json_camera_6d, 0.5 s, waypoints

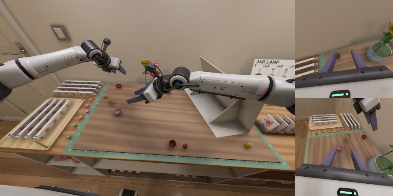R -73 -6 502, -70 23 68, 44 -61 66, 60. L -185 -174 652, 15 6 99, 97 16 -16, 60. Base. Camera 520, 0 -72 -69
{"right": {"position": [-0.073, -0.006, 0.502], "rotation": [-0.562, -0.760, -0.325, 0.441, -0.608, 0.660], "gripper": 0.060}, "left": {"position": [-0.185, -0.174, 0.652], "rotation": [0.163, -0.986, 0.035, 0.975, 0.155, -0.161], "gripper": 0.060}, "base": [0.000, 0.000, 0.000]}

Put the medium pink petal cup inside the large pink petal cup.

{"right": {"position": [-0.164, 0.050, 0.578], "rotation": [-0.568, -0.665, -0.485, 0.193, -0.680, 0.707], "gripper": 0.060}, "left": {"position": [-0.236, -0.130, 0.757], "rotation": [0.070, -0.997, 0.019, 0.995, 0.068, -0.069], "gripper": 0.060}, "base": [0.000, 0.000, 0.000]}
